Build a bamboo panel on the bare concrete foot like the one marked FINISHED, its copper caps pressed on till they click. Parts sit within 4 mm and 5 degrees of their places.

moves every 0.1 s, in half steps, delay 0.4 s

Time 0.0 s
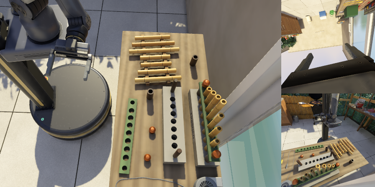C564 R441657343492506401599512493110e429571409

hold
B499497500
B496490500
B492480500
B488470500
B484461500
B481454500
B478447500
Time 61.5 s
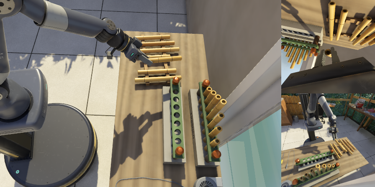C564 R514687379573567489476541588020e415590361

R516464444467486514500
R516464444467484514500
R516464444467484516500
R516468444469486516500
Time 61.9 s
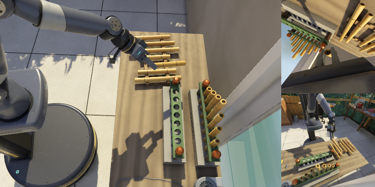C564 R517679368570569479464559572020e413588357

R517470442470484519500
R517472442472484520500
R515472442472484520500
R514474443471484521500
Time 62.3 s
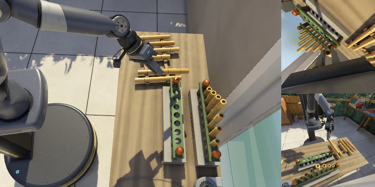C564 R521671356565570470450569552020e413588353

R516476444473484522500
R516478444475484523500
R514480443475484523500
R514480443477484523500
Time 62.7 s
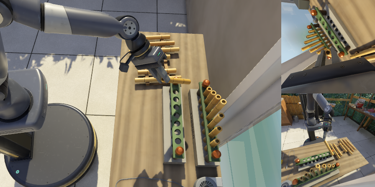C564 R524665343558571461435570530020e415588350

R516482444478482526500
R516484444478482526500
R514486443480482527500
R514486443480482527500
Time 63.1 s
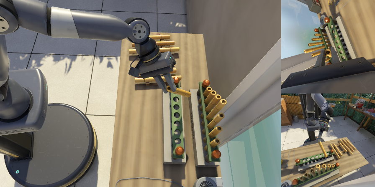C564 R528661331551572454421561508020e419591348

R514488443482482527500
R514490443483482530500
R514492443483482528500
R515496446485482529500
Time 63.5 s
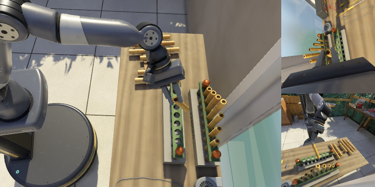C564 R532657319542574448411543489020e425594345

R512500449488484528500
R510506459490486522500
R506512472493490514500
R502514484495496507500
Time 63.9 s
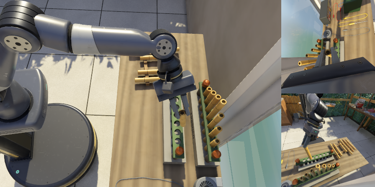C564 R535656307534575443406521472020e432600341

R498510493499498504500
R499504497
hold
hold
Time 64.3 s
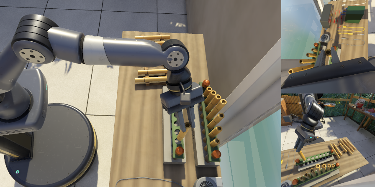C564 R538657298527576441408502462020e438606338

hold
R498506499500498500500
R498516499499498502500
R498522499499498502500
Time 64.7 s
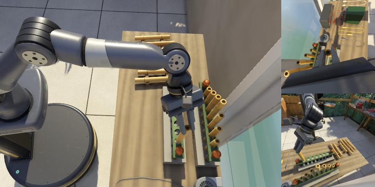C564 R538659297526576441408501461020e439607337

R499524502
R497538501
R498554499
R496560499
R496554499
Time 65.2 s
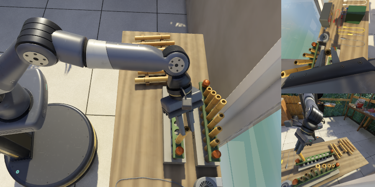C564 R538662297526576441408499460020e439607337

R498544499
R498534499
R497532501
R497534501
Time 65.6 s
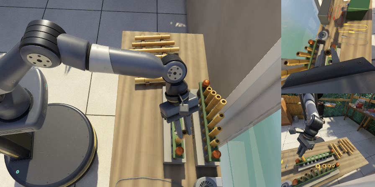C564 R538673297526576441409499460020e441609337

R498530499
R498522499
R498510499
hold
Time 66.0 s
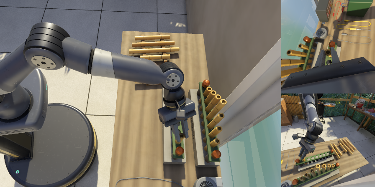C564 R538681297526576441409499460020e443611337

hold
hold
hold
R498498499500500500510
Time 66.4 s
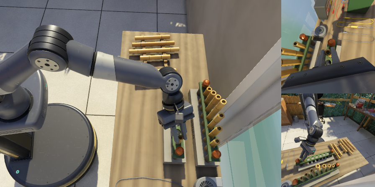C564 R538687297526576441409499459020e444613337

hold
hold
hold
hold
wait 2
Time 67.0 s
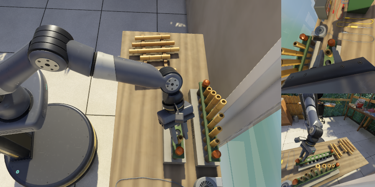C564 R538687297526576441409499459030e444613337

hold
R488478521501502496500
R480460544503504492500
R478468556506510483500
R480494555511516476500
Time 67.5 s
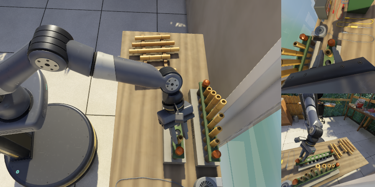C564 R538687297526576441409499459030e444613337

R481508553513518471500
R482514549515518469500
R483518547517518470500
R484518545517518470500
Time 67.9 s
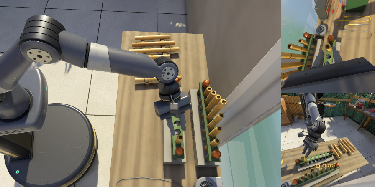C564 R535681305529576441407506463030e440607340

R486518546519518471500
R486516546521518471500
R484518545520518473500
R483518547523518472500
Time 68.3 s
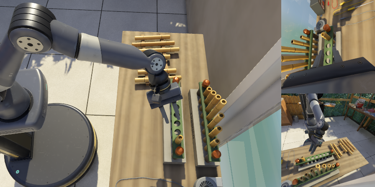C564 R532684316538575445407530478030e435602344

R485518548525518473500
R484518545524518475500
R484518545526516475500
R486516546528516476500
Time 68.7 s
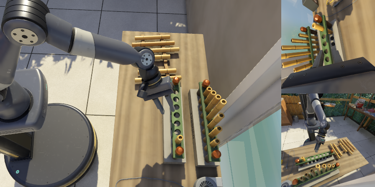C564 R529689326547573450414551496030e432600348

R485518548527516478500
R485518548527516478500
R484518545529516479500
R484518545531516479500
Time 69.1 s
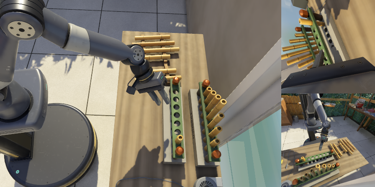C564 R526693336555572457427566516030e429598351

R484518545532516482500
R483518547533516484500
R484518545533516484500
R484518545533516484500
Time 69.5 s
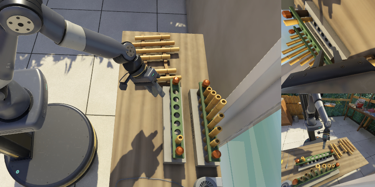C564 R523697347562570465441571539030e428597354

R484516545533514486500
R484516543533514486500
R484516543534514489500
R484516543533514491500
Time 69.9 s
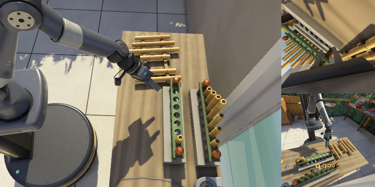C564 R519701357567569474456566561030e427597357

R485516541533514491500
R486516540532512493500
R485516541534512493500
R485514541534512495500
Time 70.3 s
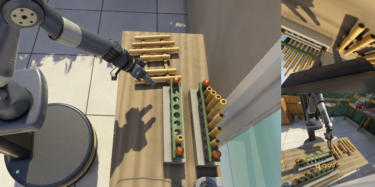C564 R516705367572568484469552580030e427598360

R486514540533512497500
R486514540533512497500
R487514536531510496500
R489512530526508499500
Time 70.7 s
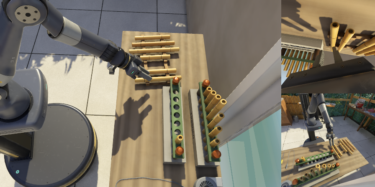C564 R513709377575566493480532592030e427599363

R490508522519506500500
R493502514513504500500
R496500505
R498500499503502499500
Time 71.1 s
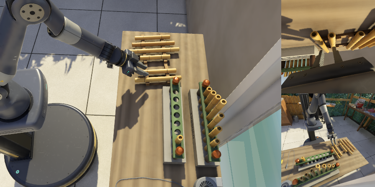C564 R511712385576565503488510599030e428601367

hold
R500498500
hold
hold
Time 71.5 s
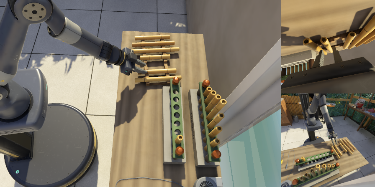C564 R509714389576565507491500600030e428602368

hold
R515512499
R534526500
R540532502
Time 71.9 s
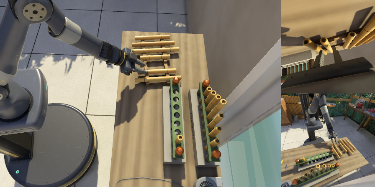C564 R509714389576564506492500600030e429602368

R533526501
R523520500
R513512498
R504504499
hold
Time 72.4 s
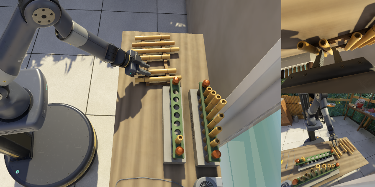C564 R515718389576564506492500600030e433607369

R500498500500500500470
hold
hold
hold
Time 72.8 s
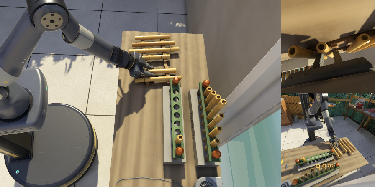C564 R519722389576564506492500600030e437611369

hold
hold
R499466497
R499436497
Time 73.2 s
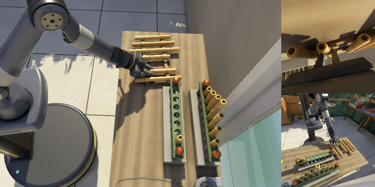C564 R519722390576565506492500600021e437611369

R498424495498498499500
R499432491494498500500
R501442485489496500500
R503452480487496500500
R504460476483494500500
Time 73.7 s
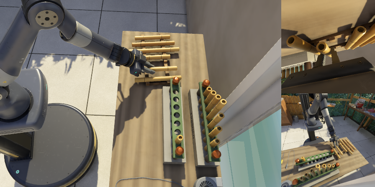C564 R519715390576564506492500600020e433606368

R506464472478494501500
R507464469476492502500
R508466467474490501500
R508466465471490502500
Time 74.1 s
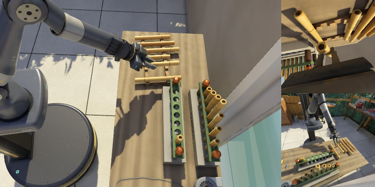C564 R520702387576565504489507599020e427599364

R510464461471490504500
R509462458468488506500
R509462457466488507500
R508460454465488509500
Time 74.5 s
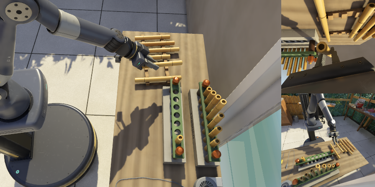C564 R521695381575566497483523596020e423596361

R508462454467486509500
R511462453466484511500
R511464451464486512500
R511466453466486513500
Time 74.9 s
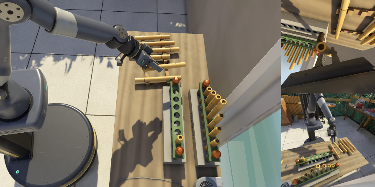C564 R524687372573567487475544586020e421593358

R509466452467486516500
R509468452469484516500
R509470452469484516500
R509472452468484518500
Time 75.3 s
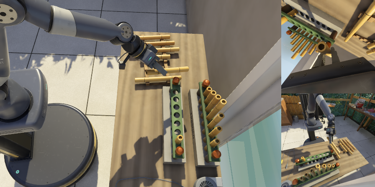C564 R526680362569568477462561569020e419591355

R511474453470484519500
R510476455472484520500
R509478452471484521500
R509480452473484522500
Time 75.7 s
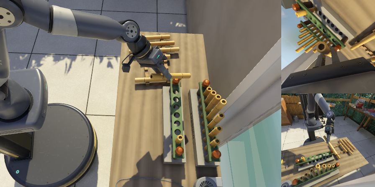C564 R528673352564570468447570548020e419591353

R509480452473484522500
R507482451474484525500
R509484452476484525500
R509486452476484525500
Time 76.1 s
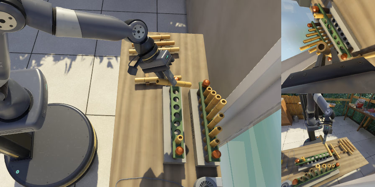C564 R530668342557571460432569525020e421592351

R508486454478482526500
R508488454480482527500
R509490452479482529500
R507492451481482529500
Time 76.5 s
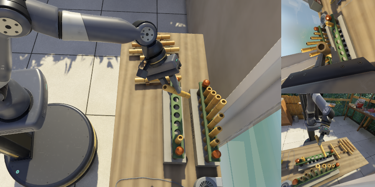C564 R533665332549573452419558504020e425594349

R507494451481482529500
R508496454483482530500
R508498454485482531500
R507502458488484528500
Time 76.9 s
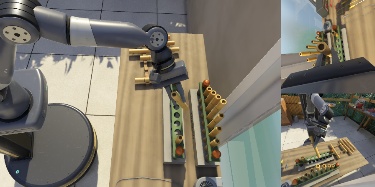C564 R535662322541574446409539485020e430598346

R505508463490486522500
R502514475493490514500
R501516485497494509500
R500512494
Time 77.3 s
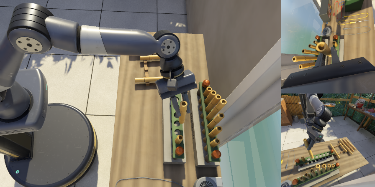C564 R537662312531575442406515469020e436603343

hold
hold
hold
hold
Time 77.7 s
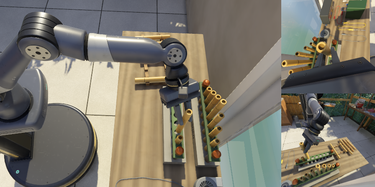C564 R538665306526576440408501461020e440607341

R498506499
R497514501500498500500
R497518501
R498520499
R498536499
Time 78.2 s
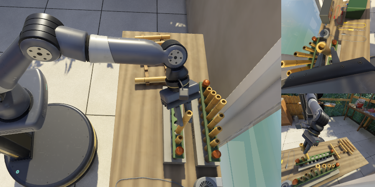C564 R538665306526576440408501461020e440608341

R498552499
R498562499
R498560499
R496548499
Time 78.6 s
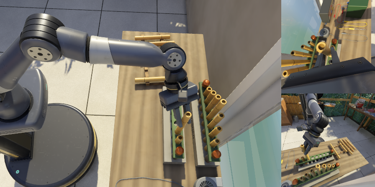C564 R538669306526576440408500460020e440608341

R496536499500500500500
R498534499
R500534500
R498530499
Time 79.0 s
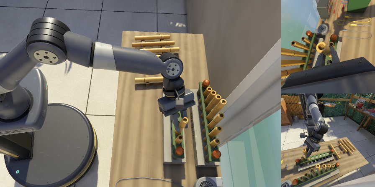C564 R538682306526576440408500460020e443611341

R497522501
R498510499
R498502499
hold
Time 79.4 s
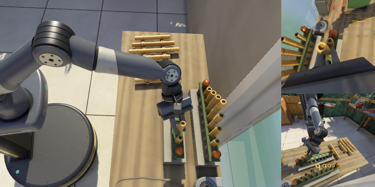C564 R538690306526576440408500460020e445614341

hold
hold
R498498499500500500510
hold
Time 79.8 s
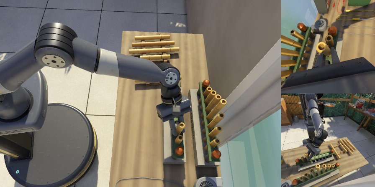C564 R538693306526576440408500460020e446615341

hold
hold
hold
hold
hold
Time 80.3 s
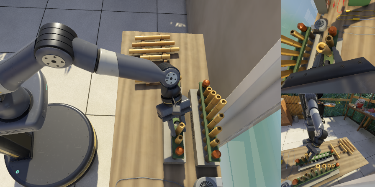C564 R538693306526576440408500460030e446615341

hold
R489476519501502498500
R481458540502504494500
R480460550506510483500
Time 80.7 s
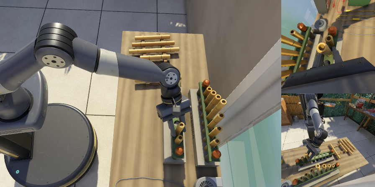C564 R538693306526576440408500460030e446615341

R481478546510516474500
R483492543513518471500
R486500538515518471500
R487504536517518470500
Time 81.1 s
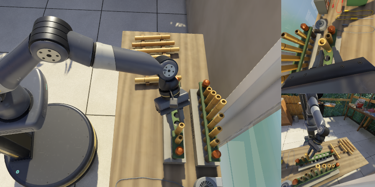C564 R536688311527576441408504462030e443612343

R487504536517518470500
R485504535519518471500
R487506536519518471500
R487506536521516471500
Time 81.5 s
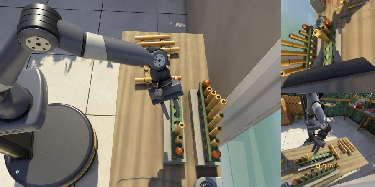C564 R533687320536574444407527476030e438606347

R487508536523516472500
R485508535524516475500
R487510536524518475500
R488508534524518475500
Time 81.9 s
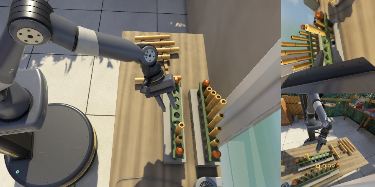C564 R531688329545573449413549493030e434602349

R485510535525516477500
R485512535527514478500
R488512534529516479500
R487514536529516479500
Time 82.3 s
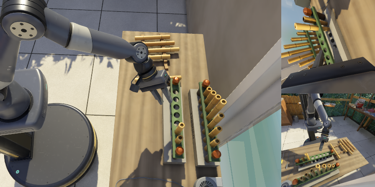C564 R528690336554572455425565514030e430599351

R487514536528516480500
R485516535530514481500
R485516535532514482500
R485516535533516484500
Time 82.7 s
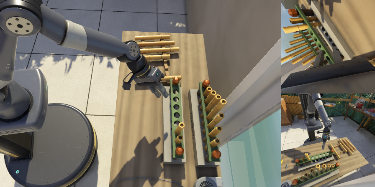C564 R526693344561570463439571536030e428597353

R487516536533516484500
R488518534533514486500
R486518533532514488500
R486518533532514488500
